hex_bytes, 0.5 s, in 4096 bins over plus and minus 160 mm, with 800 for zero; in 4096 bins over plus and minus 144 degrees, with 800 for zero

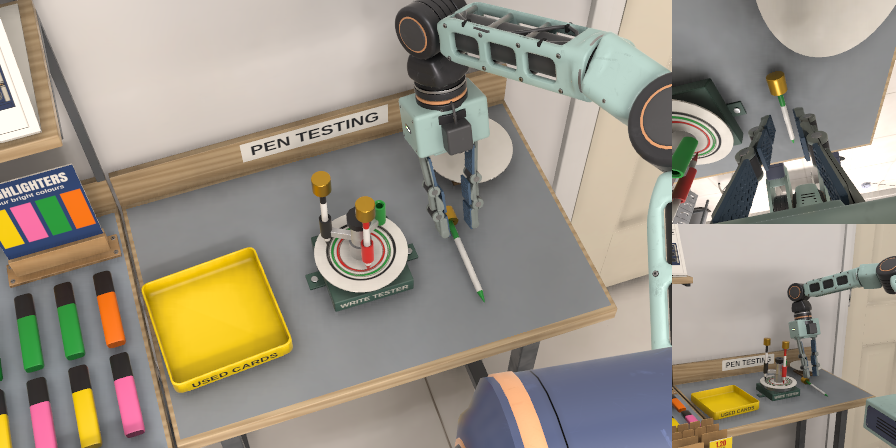R 98 1099 744, 11 94 -33, 94 0 33, 28. Base. Camera 1159, -5 83 56, 100 6 0

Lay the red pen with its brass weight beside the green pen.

6C87896AA7D68CA743CBE800800800
